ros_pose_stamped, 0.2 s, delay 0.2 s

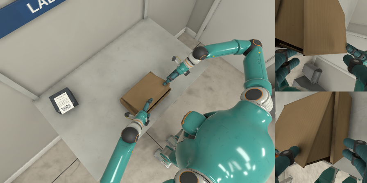R 401 -125 133, 19 64 -74, 11 -77 -63, 80, tips 0 -49 145, 12 48 147, -12 48 147. L 362 82 155, 20 -78 -60, 30 -53 79, 81, tips 0 49 145, 12 -50 146, -12 -48 146. Base. Camera 248 311 996, 25 -28 -93, -71 -71 3
right_pose: {position: {x: 0.4010, y: -0.1248, z: 0.1328}, orientation: {x: -0.933, y: -0.021, z: -0.109, w: 0.341}}
right_gripper: {position: 0.0799}
right_thumb: {thumb_x: 0.0000, thumb_y: -0.0491, thumb_z: 0.1452}
right_index: {index_x: 0.0115, index_y: 0.0480, index_z: 0.1465}
right_middle: {middle_x: -0.0115, middle_y: 0.0476, middle_z: 0.1469}
left_pose: {position: {x: 0.3621, y: 0.0821, z: 0.1546}, orientation: {x: 0.875, y: 0.181, z: 0.022, w: 0.448}}
left_gripper: {position: 0.0813}
left_thumb: {thumb_x: 0.0000, thumb_y: 0.0494, thumb_z: 0.1451}
left_index: {index_x: 0.0115, index_y: -0.0499, index_z: 0.1465}
left_middle: {middle_x: -0.0115, middle_y: -0.0481, middle_z: 0.1465}
base: {forward: 0.0000, left: 0.0000, turn_left: 0.000}

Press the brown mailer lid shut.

right_pose: {position: {x: 0.3933, y: -0.1242, z: 0.1134}, orientation: {x: -0.933, y: -0.022, z: -0.109, w: 0.341}}
right_gripper: {position: 0.0793}
right_thumb: {thumb_x: 0.0000, thumb_y: -0.0492, thumb_z: 0.1462}
right_index: {index_x: 0.0115, index_y: 0.0472, index_z: 0.1465}
right_middle: {middle_x: -0.0115, middle_y: 0.0473, middle_z: 0.1465}
left_pose: {position: {x: 0.3401, y: 0.1037, z: 0.1632}, orientation: {x: 0.875, y: 0.181, z: 0.023, w: 0.449}}
left_gripper: {position: 0.0817}
left_thumb: {thumb_x: 0.0000, thumb_y: 0.0488, thumb_z: 0.1448}
left_index: {index_x: 0.0115, index_y: -0.0496, index_z: 0.1465}
left_middle: {middle_x: -0.0115, middle_y: -0.0478, middle_z: 0.1465}
